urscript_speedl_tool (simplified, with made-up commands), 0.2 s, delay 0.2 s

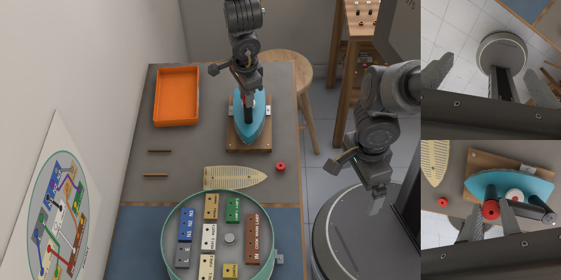R 4 1005 939, -1 100 0, -40 0 92, 27. L 224 878 554, 0 100 0, -27 0 96, 110. Base. Camera 1930, -8 78 62, 100 10 0

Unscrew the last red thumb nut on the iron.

right: speedl(in_tool([-0.001, 0.002, -0.001, 0.02, 0.00, -2.23]), a=5)
right: rq_move(220)
left: speedl(in_tool([0.000, 0.000, 0.000, 0.00, 0.00, 0.00]), a=5)
left: rq_move(0)
set_base([0.000, 0.000, 0.00])
